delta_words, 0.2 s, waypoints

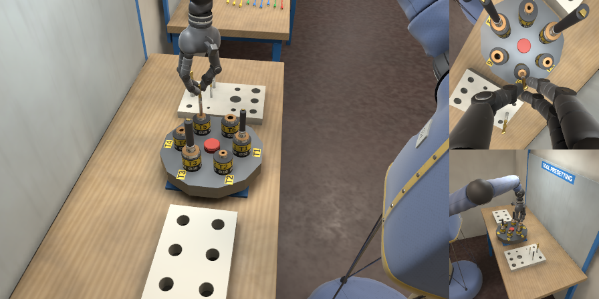R -74 571 854, -7 100 -4, -90 -8 -42, 0, tips 0 -11 177, 15 13 179, -15 5 177. Base. Camera 805, 0 70 72, 100 0 0

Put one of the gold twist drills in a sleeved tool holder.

R down 4 near 1 tipaway 0t500505498i500494498m500500500 B500500500
